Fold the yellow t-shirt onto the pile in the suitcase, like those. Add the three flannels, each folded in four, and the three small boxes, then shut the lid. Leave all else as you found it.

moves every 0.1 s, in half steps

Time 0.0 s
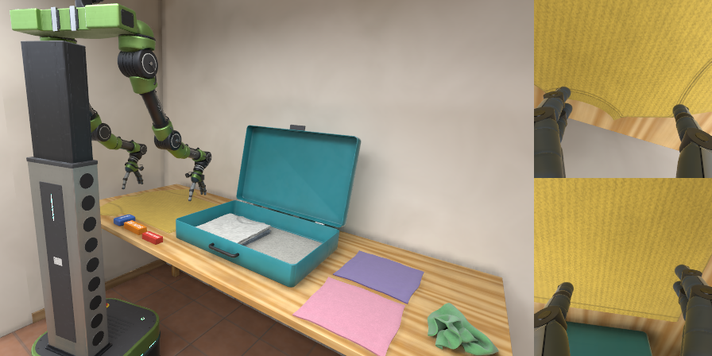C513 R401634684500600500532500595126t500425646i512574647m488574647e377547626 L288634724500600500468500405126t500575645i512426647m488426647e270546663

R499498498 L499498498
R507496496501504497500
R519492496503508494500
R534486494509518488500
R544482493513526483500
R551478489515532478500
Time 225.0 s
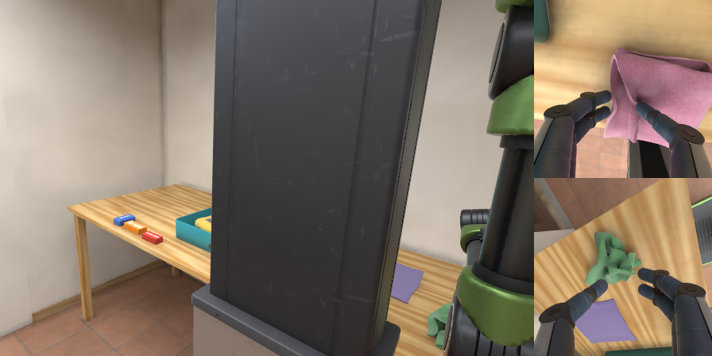C513 R643609429510598514420516443038t500472646i512527647m488527647e579573338 L545649467494600504582507444033t500526645i512476646m488476647e489573403

L488500507
L484500509t500504500i500496500m500496500
L479500512t500502500
L474496515
L472492516
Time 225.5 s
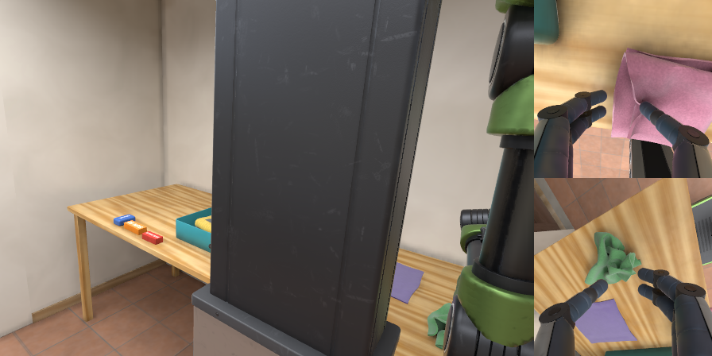C513 R643609429510598514420516443038t500472646i512527647m488527647e579573338 L542649469494600504583507444042t500530646i512471646m488471647e490573403

L476484514
L483476510t500501500i500499500m500499500
L497466499t500502500
L513460490501500502500t500503500i500498500m500498500
L533454476t500502500i500498500
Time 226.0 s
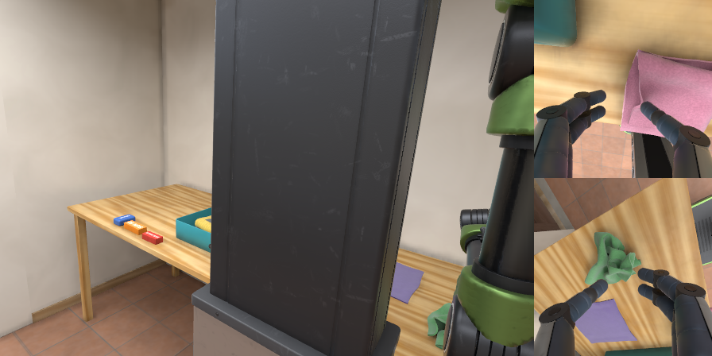C513 R643609429510598514420516443038t500472646i512527647m488527647e579573338 L539644471494600504583507444045t500532646i512470646m488470647e490573402

L549452465502500503500t500503500i500497500m500497500
L561454458502500503500t500502500
L565456453502500503500t500502500i500497500m500497500
L564462456502500503500i500498500
L556466461
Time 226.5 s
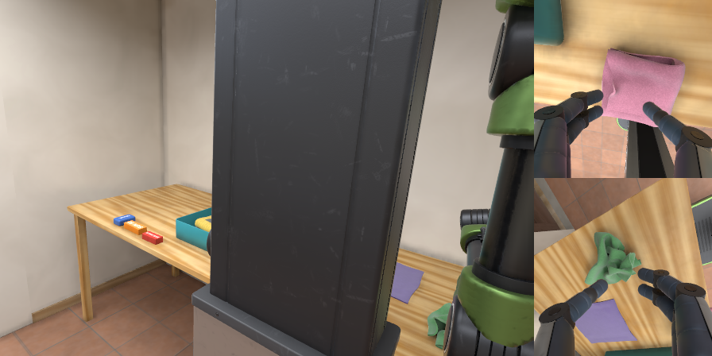C513 R643609429510598514420516443038t500472646i512527647m488527647e579573338 L550636463491599506582510444051t500535646i512466646m488466647e488573402

L538478473
L520486483
hold
hold
hold
hold
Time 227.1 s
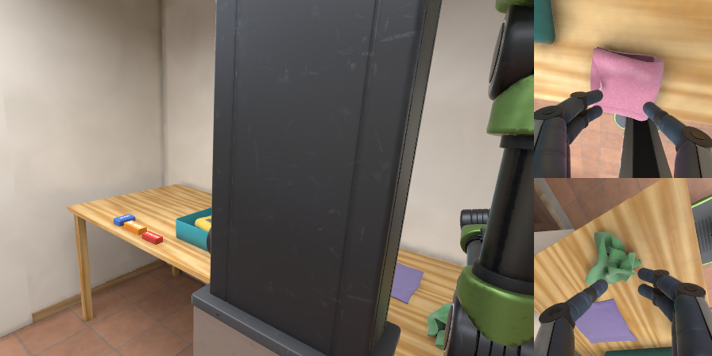C513 R643609429510598514420516443038t500472646i512527647m488527647e579573338 L555633460491599506582511444052t500535645i512466646m488466647e487573403

L515518486t500499500i500501500m500501500
L532538475501500502500i500500501
L543554466t500496499i500503500m500503499
L544558465504500502500t500499500i500502500m500502500
L536558470m500501500
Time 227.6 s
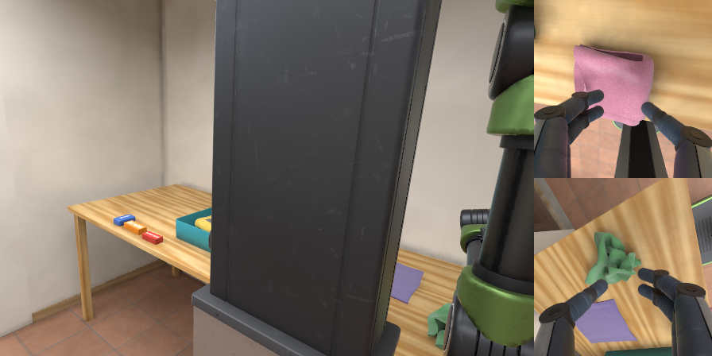C513 R643609429510598514420516443038t500472646i512527647m488527647e579573338 L561640456490599506582512444047t500532645i512468647m488468646e488573405

L528554477
L517550485
L509544492
L504538495
L501534497
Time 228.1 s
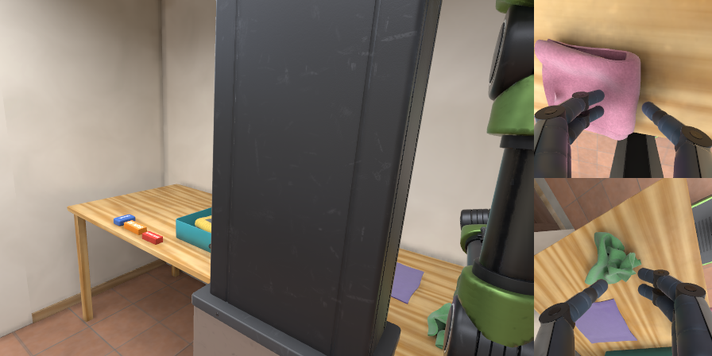C513 R643609429510598514420516443038t500472646i512527647m488527647e579573338 L565649453489599507582513444048t500533645i512468647m488468647e490573407

L499528498
L499524498
L499520498
L499518498
L499514498
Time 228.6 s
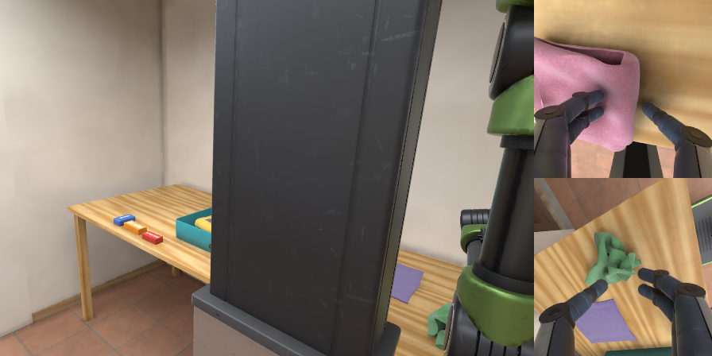C513 R643609428510598514420516443038t500472646i512527647m488527647e579572338 L565654453489599508582513444048t500533645i512468646m488468646e491573407

hold
L497510499
hold
hold
L494510501t500497500i500503501m500503501
L490510503t500494499i500504500m500504500
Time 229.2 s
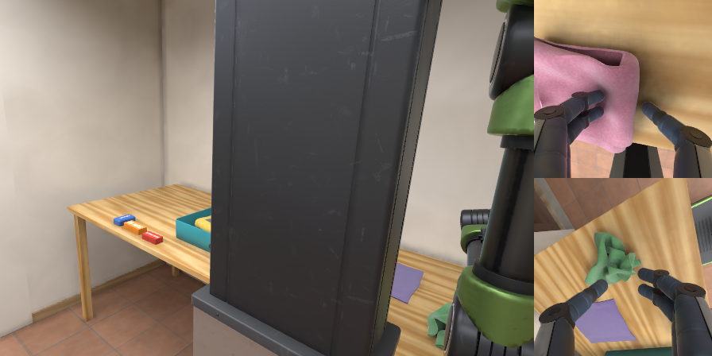C513 R643609428510598514420516443038t500472646i512527647m488527647e579572338 L565654453489599508582514444047t500532645i512468646m488468646e491573408

L489510504t500484496i500512498m500512498
L487508505t500481494i500515497m500515497
L487508505t500476491i500521495m500521495
L489508504t500477490i500524493m500524493
L489508504t500484494i500519495m500519495
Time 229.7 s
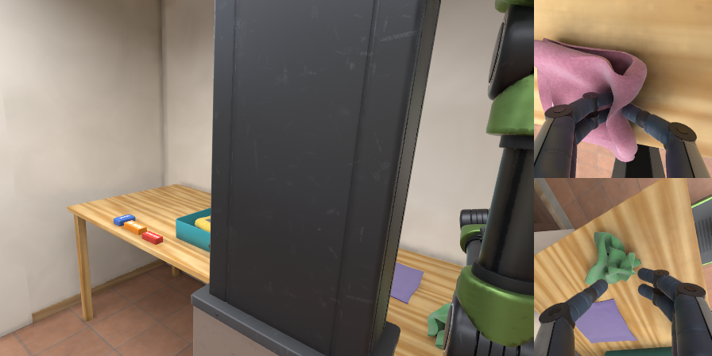C513 R642609429510598514420516443038t500472646i512527647m488527647e579573338 L563654455489599508582513445007t500507637i512483643m488483643e490573407

L488508503t500492498i500515496m500515496
L488508503t500494499i500512497m500512497
L488510503i500512497m500512497
L487510505t500492498
L487512505t500488496i500515495m500514495
